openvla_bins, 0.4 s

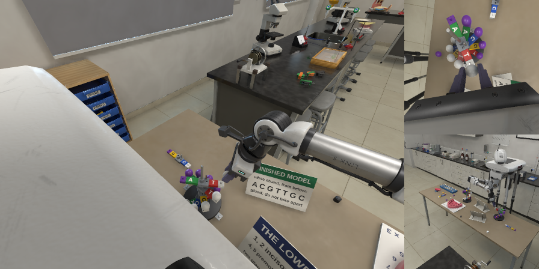R 79 123 549, -34 61 71, 33 -64 70, 28. Base. Head 44 43. Camera 660, 0 -73 -68

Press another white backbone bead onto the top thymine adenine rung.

118 142 140 128 127 129 41 128 128 128 128 128
